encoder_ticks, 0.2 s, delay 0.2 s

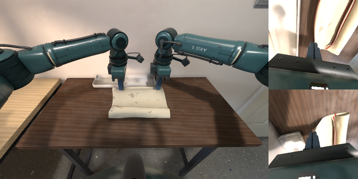R joints 96 27 -92 83 -84 92 -33, 515 -111 60, -1 0 -100, -100 1 1, 2. L joints 93 19 -88 80 92 -94 -30, 511 60 60, 1 1 -100, -100 2 -1, 2. Torso joints 254. Base. Head 0 41. Camera 113 0 390, 75 0 -66, 0 -100 0
3140,2350,1003,2991,1090,3093,1671,2,3109,2265,1050,2963,3091,978,1707,2,254,0,0,2048,2048,2515

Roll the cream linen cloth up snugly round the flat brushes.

3196,2421,1044,3182,1150,3143,1802,0,3159,2319,1083,3143,3155,934,1839,0,255,0,0,2048,2049,2515
